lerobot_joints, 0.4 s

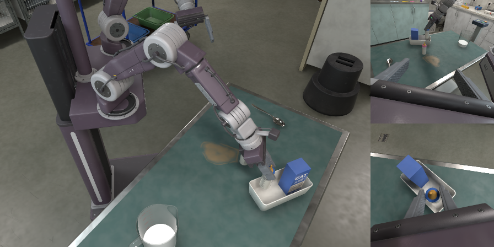R joints 38 41 92 32 18 135, 521 -498 155, 50 -19 -84, -36 -93 0, 35. L joints 18 20 120 64 76 34, 391 57 296, 11 -88 -46, -99 -7 -10, 110. Torso joints 665. Camera 169 -984 929, 11 68 -72, 99 -16 0
{"right_j1.pos": 38.4, "right_j2.pos": 41.3, "right_j3.pos": 92.0, "right_j4.pos": 31.9, "right_j5.pos": 17.9, "right_j6.pos": 134.6, "right_grip.pos": 32, "left_j1.pos": 18.4, "left_j2.pos": 20.4, "left_j3.pos": 119.8, "left_j4.pos": 64.0, "left_j5.pos": 76.1, "left_j6.pos": 33.8, "left_grip.pos": 100, "t1.pos": 664.6}

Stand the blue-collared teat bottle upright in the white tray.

{"right_j1.pos": 38.5, "right_j2.pos": 47.4, "right_j3.pos": 93.2, "right_j4.pos": 49.8, "right_j5.pos": 12.3, "right_j6.pos": 116.1, "right_grip.pos": 27, "left_j1.pos": 18.5, "left_j2.pos": 20.4, "left_j3.pos": 119.9, "left_j4.pos": 64.0, "left_j5.pos": 76.2, "left_j6.pos": 33.8, "left_grip.pos": 100, "t1.pos": 664.6}
